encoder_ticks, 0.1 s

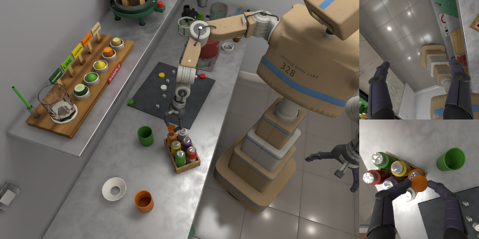R joints 93 38 -114 74 -53 -4 -142, 545 -354 186, 34 0 -94, 0 -100 0, 31, tips 0 -24 145, 0 24 146. L joints 139 7 -146 61 -81 63 -147, 455 279 488, 0 0 -100, 0 -100 0, 126, tips 0 75 146, 0 -74 147. Torso joints 647. Base. Camera 1007 155 1260, -40 -39 -83, -69 73 -1
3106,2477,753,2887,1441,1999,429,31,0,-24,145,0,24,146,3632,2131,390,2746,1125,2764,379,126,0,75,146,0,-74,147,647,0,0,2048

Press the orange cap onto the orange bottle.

3106,2476,754,2886,1441,1999,430,17,0,1,135,0,-12,129,3632,2131,390,2747,1124,2764,379,126,0,75,146,0,-74,147,647,0,0,2048
